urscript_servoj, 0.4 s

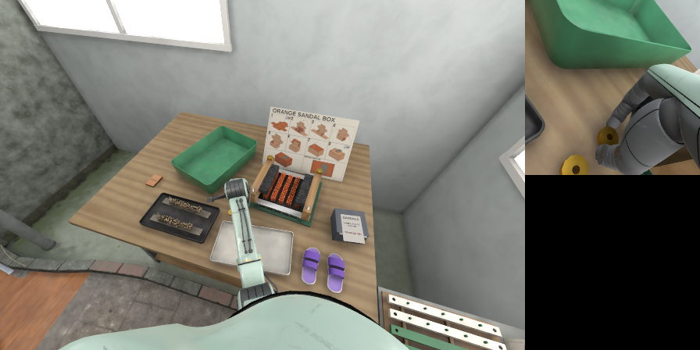R joints -41 17 93 -5 -73 8, 539 404 20, 0 0 -100, 84 54 0, 13, tips 19 33 149, 21 77 150, 8 53 90, -13 48 79. Torso joints 635. Base. Head 28 48. Camera 99 37 813, 59 31 -74, 47 -88 0
servoj([-0.7199, 0.2917, 1.6206, -0.0941, -1.2738, 0.1440])
rq_move(227)
set_thumb([0.019, 0.033, 0.149])
set_index([0.021, 0.077, 0.150])
set_middle([0.008, 0.053, 0.090])
set_ring([-0.013, 0.048, 0.079])
set_torso([0.635])
set_base([0.000, 0.000, 0.0000])
set_head([0.4878, 0.8366])

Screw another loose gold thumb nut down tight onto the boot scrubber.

servoj([-0.7200, 0.2919, 1.6195, -0.0941, -1.2742, 0.1440])
rq_move(255)
set_thumb([0.021, 0.049, 0.144])
set_index([0.023, 0.062, 0.145])
set_middle([0.008, 0.052, 0.083])
set_ring([-0.013, 0.049, 0.073])
set_base([0.000, 0.000, 0.0001])
